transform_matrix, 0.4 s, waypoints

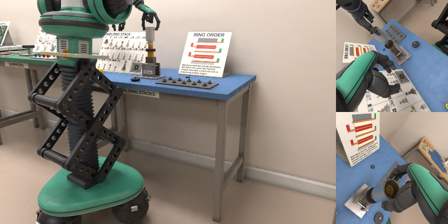R 471 -48 1043, 0 0 -100, 34 -94 0, 62, tips 14 8 125, 24 84 125, 6 84 125, -10 41 59, -22 40 54. L 455 216 1040, 0 0 -100, 0 100 0, 36, tips 15 -21 124, 24 -73 126, 6 -72 125, -10 -40 66, -21 -39 60. Base. Camera -790 -1147 1049, 76 58 -30, 61 -79 -1
right matrix: 0.940 0.340 0.002 0.471 0.340 -0.940 -0.001 -0.048 0.001 0.002 -1.000 1.043; gripper: 0.062; thumb: 0.014 0.008 0.125; index: 0.024 0.084 0.125; middle: 0.006 0.084 0.125; ring: -0.010 0.041 0.059; little: -0.022 0.040 0.054
left matrix: -1.000 0.003 -0.003 0.455 0.003 1.000 0.000 0.216 0.003 0.000 -1.000 1.040; gripper: 0.036; thumb: 0.015 -0.021 0.124; index: 0.024 -0.073 0.126; middle: 0.006 -0.072 0.125; ring: -0.010 -0.040 0.066; little: -0.021 -0.039 0.060
base: 0.000 0.000 0.000

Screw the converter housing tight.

right matrix: 0.925 0.381 0.002 0.471 0.381 -0.925 -0.001 -0.048 0.001 0.002 -1.000 1.044; thumb: 0.015 0.008 0.124; index: 0.024 0.085 0.125; middle: 0.006 0.085 0.125; ring: -0.010 0.040 0.065; little: -0.021 0.039 0.060
left matrix: -1.000 0.003 -0.003 0.455 0.003 1.000 0.001 0.215 0.003 0.001 -1.000 1.040
